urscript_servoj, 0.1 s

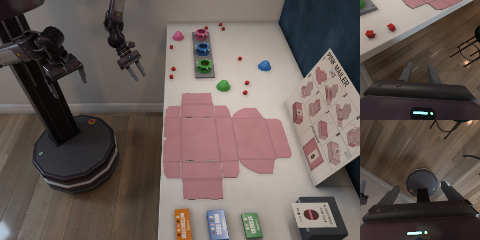R joints 3 -3 -36 110 -1 -113 37, 376 2 983, 0 0 -100, 0 -100 0, 110. L joints 29 69 -114 100 43 -29 -101, 335 357 802, 69 3 -72, 5 -100 0, 40. Torso joints 867. Base. Camera 1240 -259 1698, -47 46 -75, 71 71 -1
servoj([0.0470, -0.0439, -0.6304, 1.9138, -0.0202, -1.9774, 0.6502]) # right
rq_move(0) # right
servoj([0.5045, 1.2095, -1.9826, 1.7393, 0.7512, -0.5103, -1.7648]) # left
rq_move(163) # left
set_torso([0.867])
set_base([0.000, 0.000, 0.0000])

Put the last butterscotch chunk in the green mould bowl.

servoj([0.0461, -0.0433, -0.6306, 1.9152, -0.0202, -1.9776, 0.6503]) # right
servoj([0.5094, 1.1993, -1.9813, 1.7093, 0.7454, -0.4698, -1.7729]) # left
